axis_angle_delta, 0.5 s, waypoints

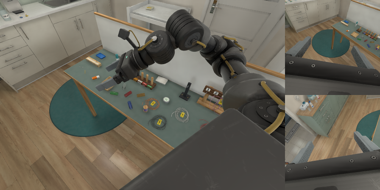R 473 -120 470, 44 75 -50, 80 -58 -16, 110. L 456 462 532, 84 -41 -36, -49 -86 -13, 110. Base. Head -33 50. Camera 115 -40 779, 54 -35 -77, -55 -84 0

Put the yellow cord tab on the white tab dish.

right position: -0.1 -0.1 0.0; rotation: 0.84 -0.54 -0.06 0.1
left position: -0.1 -0.1 0.1; rotation: 0.68 -0.58 0.46 0.1
base: 11.3 -1.6 -16.9
